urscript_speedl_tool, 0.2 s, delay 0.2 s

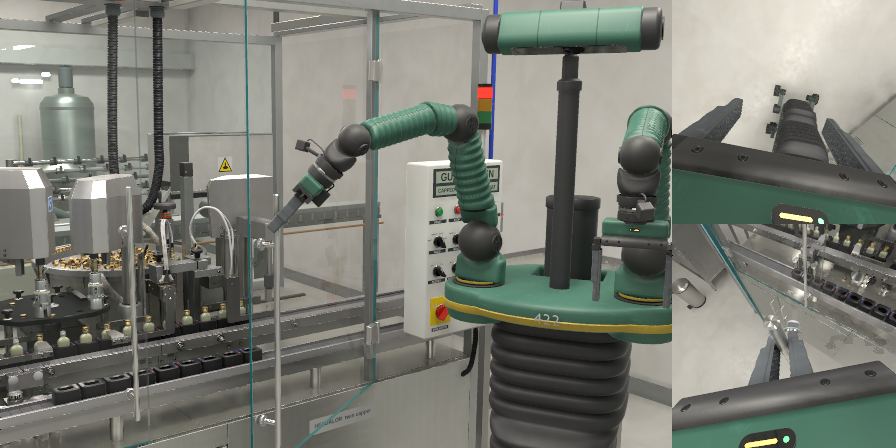R -136 263 1693, -68 73 8, 12 0 99, 14. L 546 346 1373, 0 100 0, -91 0 42, 110. Base. Camera 1693, 0 15 99, 100 0 0

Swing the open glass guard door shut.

speedl(in_tool([0.158, 0.092, 0.168, -0.01, 0.14, 0.01]), a=5) # right
rq_move(254) # right
speedl(in_tool([0.000, 0.000, 0.000, 0.00, 0.00, 0.00]), a=5) # left
rq_move(0) # left
set_base([0.000, 0.000, 0.00])
